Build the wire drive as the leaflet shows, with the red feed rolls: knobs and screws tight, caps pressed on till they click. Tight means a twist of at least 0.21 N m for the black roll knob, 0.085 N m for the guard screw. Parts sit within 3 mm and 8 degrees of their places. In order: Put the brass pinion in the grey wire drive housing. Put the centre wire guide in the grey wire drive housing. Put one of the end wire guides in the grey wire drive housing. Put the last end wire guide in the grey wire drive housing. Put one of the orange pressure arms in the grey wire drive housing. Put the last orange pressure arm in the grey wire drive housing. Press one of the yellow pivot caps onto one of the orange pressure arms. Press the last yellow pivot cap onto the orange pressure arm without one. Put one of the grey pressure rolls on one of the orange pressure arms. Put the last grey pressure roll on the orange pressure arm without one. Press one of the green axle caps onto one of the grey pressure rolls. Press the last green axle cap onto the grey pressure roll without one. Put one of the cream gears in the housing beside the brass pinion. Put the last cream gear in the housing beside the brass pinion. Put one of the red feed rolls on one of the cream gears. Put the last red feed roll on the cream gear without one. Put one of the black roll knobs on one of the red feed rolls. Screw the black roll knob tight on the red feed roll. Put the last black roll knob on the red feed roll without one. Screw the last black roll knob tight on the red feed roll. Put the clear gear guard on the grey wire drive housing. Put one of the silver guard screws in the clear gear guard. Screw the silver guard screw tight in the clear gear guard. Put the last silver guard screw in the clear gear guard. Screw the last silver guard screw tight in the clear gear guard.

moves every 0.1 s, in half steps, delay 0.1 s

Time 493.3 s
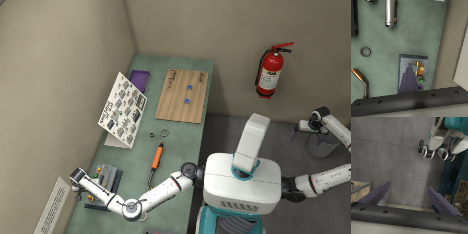C555 R649851443499600500401499517128e673774373 L365869378500600500401500511000e429812341

L500544500500598496500
L500544500499562494500
L498544501499524494500
hold
L498544501498502496500
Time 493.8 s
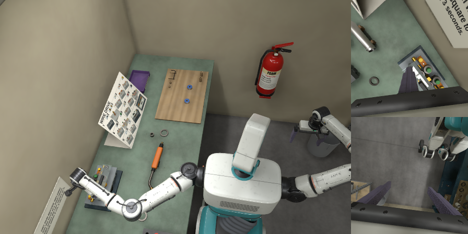C555 R649851443499600500401499517128e673774373 L365869378501600500422501563000e428813342

hold
hold
hold
L498544501500518496500
L498544501500538496500
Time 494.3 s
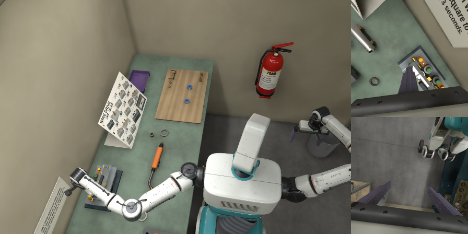C555 R649851443499600500401499517128e673774373 L365869378500600500425500567000e429813341

L499544503500568496500
L499544503500594496500
L499544503502604495500
L499544503502600495500
L499544503500562496500
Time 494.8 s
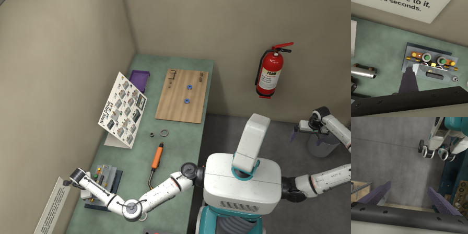C555 R649851443499600500401499517128e673774373 L365869377500600500496500600000e429813341

L498544505500522496500
hold
hold
L498528505499502498500
L498516505498502501500
